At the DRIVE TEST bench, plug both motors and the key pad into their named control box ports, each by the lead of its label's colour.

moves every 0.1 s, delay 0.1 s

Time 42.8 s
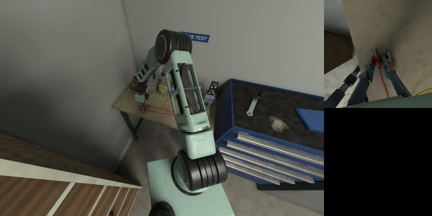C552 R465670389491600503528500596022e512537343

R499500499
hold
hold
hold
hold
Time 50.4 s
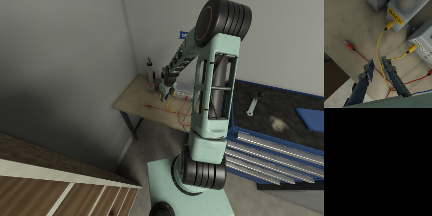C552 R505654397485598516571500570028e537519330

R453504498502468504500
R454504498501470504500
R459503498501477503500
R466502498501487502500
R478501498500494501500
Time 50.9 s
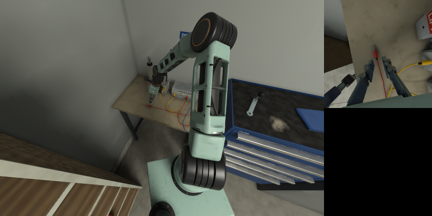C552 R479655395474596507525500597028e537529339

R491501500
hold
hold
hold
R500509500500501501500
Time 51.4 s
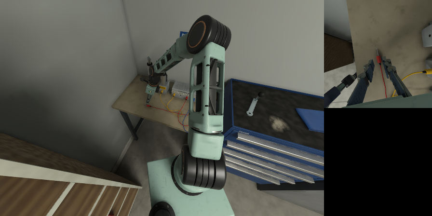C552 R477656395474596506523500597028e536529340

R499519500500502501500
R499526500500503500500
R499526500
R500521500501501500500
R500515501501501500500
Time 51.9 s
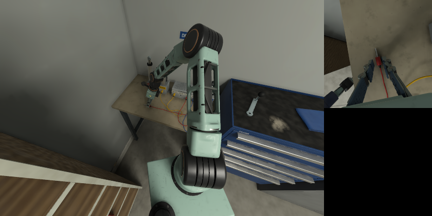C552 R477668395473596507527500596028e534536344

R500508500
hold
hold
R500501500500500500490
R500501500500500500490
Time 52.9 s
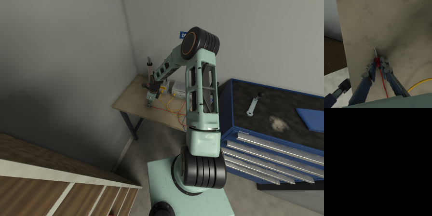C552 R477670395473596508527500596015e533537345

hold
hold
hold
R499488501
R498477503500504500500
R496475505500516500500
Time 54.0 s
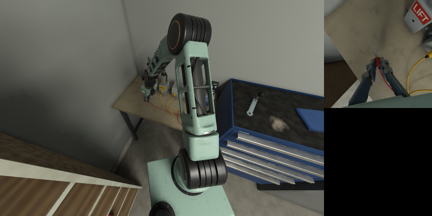C552 R472658401482596520575500566014e514526334

R488497513501536500500
R489499514501536500500
R491501515501535499500
R491502515501536499500
R492504517501536500500
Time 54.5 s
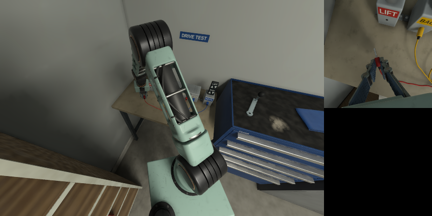C552 R467657407497596527599500511014e494530329

R493506519501533500500
R495509520500521500500
R497510519500509500500
R500507512
hold
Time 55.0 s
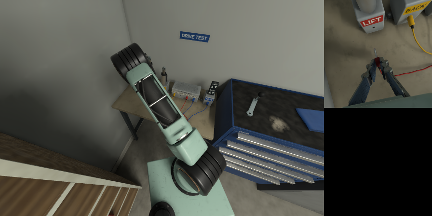C552 R464661417510596525594499465014e481544331

hold
hold
R508500509
R515501517
R518502519
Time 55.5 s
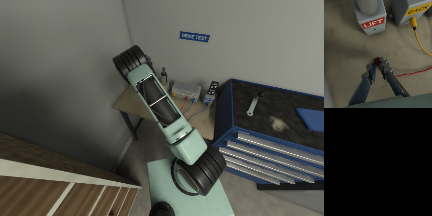C552 R466661421510596526594500465014e483546334

R515501517
R511500515501500500500
R507500513
R504500510
R503500507
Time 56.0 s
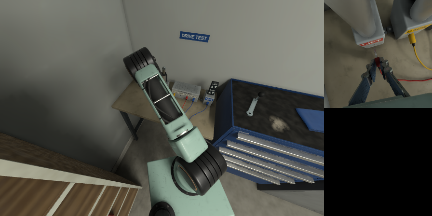C552 R472662429510596526594500465014e486549338

R502500507
R502500506
hold
hold
R500500500
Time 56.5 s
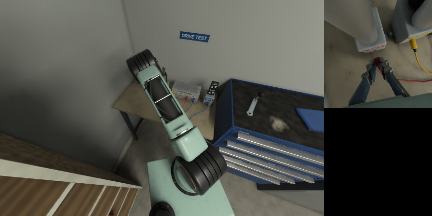C552 R473661432510596526593500464014e488551340

hold
R500500501
R502500507
R505500513
R506500516
R507500518
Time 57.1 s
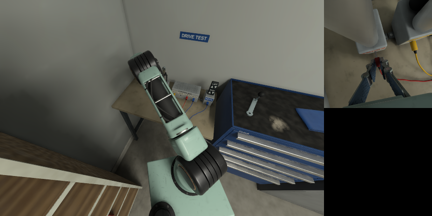C552 R474661434510596525593500464014e489553342

R507501519
R508501522
R508501523
R507501519
R506501518
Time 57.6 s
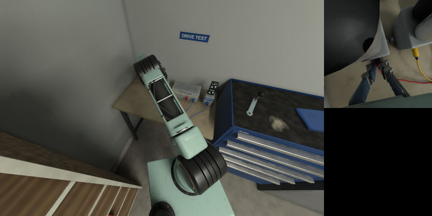C552 R475661439510597523594499465014e491558346

R506501517
R504501512504499500500
R502501507
R501501503
R500501500
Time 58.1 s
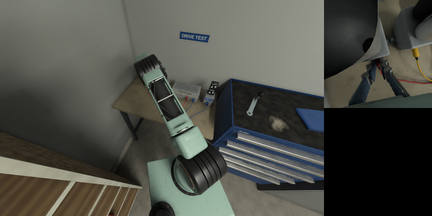C552 R475661438509597524594500465014e491556345

R500500500
R500500500
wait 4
R498500499
hold
hold
R498500499501500500513
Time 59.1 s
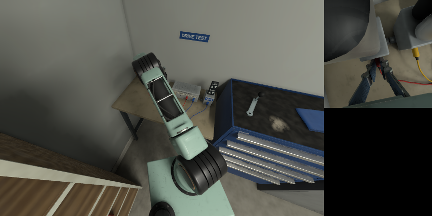C552 R475661438509596526594500465014e490555344

hold
hold
hold
R500495499
R499486496
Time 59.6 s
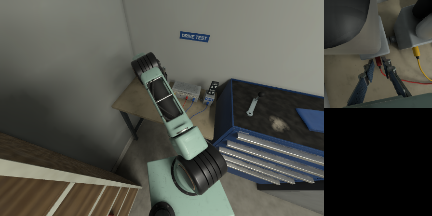C552 R475661437509596526594500465028e490555343

R497475491
R495466486
R492461479
R489459471
R489462469
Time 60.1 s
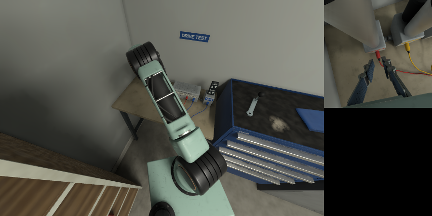C552 R472645429509596527594501465028e489538333

R490466472499501499500
R492474478
R493481484
R496488490
R499495496
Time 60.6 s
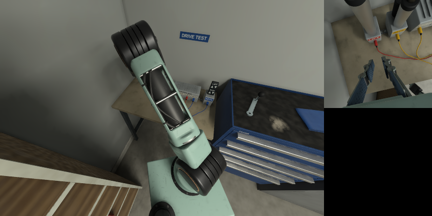C552 R467630417510596527594500465028e488528323

hold
hold
hold
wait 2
R501500501
hold
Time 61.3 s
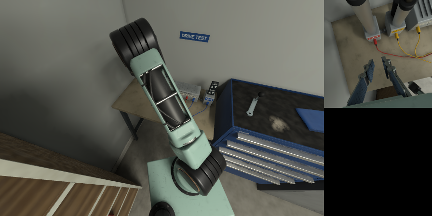C552 R467629416510596526594500465028e488527322

hold
hold
hold
hold
hold
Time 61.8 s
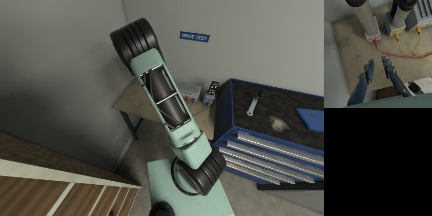C552 R467629417510596526594500465028e489527323

hold
hold
hold
hold
hold
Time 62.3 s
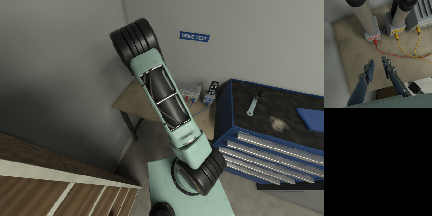C552 R467629417510596526594500465028e489527323

done
